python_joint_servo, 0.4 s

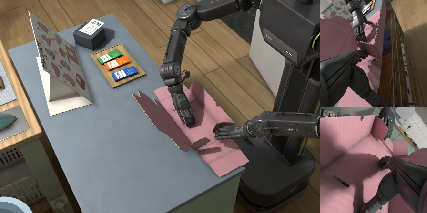R joints 63 36 -83 83 100 -51 -53, 516 -78 858, 2 2 -100, 6 100 2, 81, tips 13 -31 89, 18 110 90, 4 110 91, -11 111 88, -26 106 69. L joints 90 58 -122 117 65 -25 14, 432 158 877, -1 0 -100, -55 83 0, 81, tips 13 31 89, 17 -110 90, 4 -111 90, -10 -111 87, -26 -105 70. Torso joints 756. Base. Camera 1077 807 2089, -30 -59 -75, -87 50 -5
right.servo_j([1.106, 0.635, -1.451, 1.443, 1.742, -0.883, -0.929])
right.gripper.move(0.081)
right.move_thumb(0.013, -0.031, 0.089)
right.move_index(0.018, 0.110, 0.090)
right.move_middle(0.004, 0.110, 0.091)
right.move_ring(-0.011, 0.111, 0.088)
right.move_little(-0.026, 0.106, 0.069)
left.servo_j([1.570, 1.016, -2.137, 2.049, 1.127, -0.442, 0.241])
left.gripper.move(0.081)
left.move_thumb(0.013, 0.031, 0.089)
left.move_index(0.017, -0.110, 0.090)
left.move_middle(0.004, -0.111, 0.090)
left.move_ring(-0.010, -0.111, 0.087)
left.move_little(-0.026, -0.105, 0.070)
torso.move(0.756)
base.move(0.000, 0.000, 0.000)

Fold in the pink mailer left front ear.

right.servo_j([1.095, 0.618, -1.465, 1.415, 1.732, -0.886, -0.936])
right.move_thumb(0.015, -0.027, 0.092)
right.move_middle(0.005, 0.104, 0.097)
right.move_ring(-0.010, 0.112, 0.087)
left.servo_j([1.530, 0.866, -2.106, 1.885, 1.703, -0.437, -0.529])
left.move_index(0.018, -0.111, 0.089)
left.move_middle(0.003, -0.110, 0.090)
left.move_ring(-0.010, -0.112, 0.087)
